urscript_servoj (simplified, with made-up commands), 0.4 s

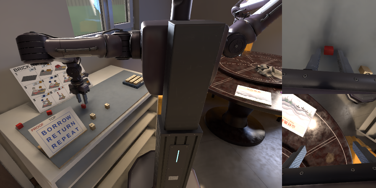R joints -4 130 -4 105 -69 36 112, 399 -466 279, 0 0 -100, 0 100 0, 110. L joints 78 120 -101 119 -67 -5 -116, 206 513 58, 0 0 -100, -39 -92 0, 38. Torso joints 687. Base. Camera -552 161 582, 84 -2 -53, -3 -100 -1
right: servoj([-0.0758, 2.2738, -0.0642, 1.8310, -1.2081, 0.6335, 1.9551])
right: rq_move(0)
left: servoj([1.3568, 2.0923, -1.7700, 2.0693, -1.1759, -0.0853, -2.0186])
left: rq_move(167)
set_torso([0.687])
set_base([0.000, 0.000, 0.0000])

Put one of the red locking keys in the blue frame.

left: servoj([1.3405, 2.0629, -1.8263, 2.0432, -1.1072, -0.1038, -2.0175])
set_base([0.000, 0.000, 0.0005])
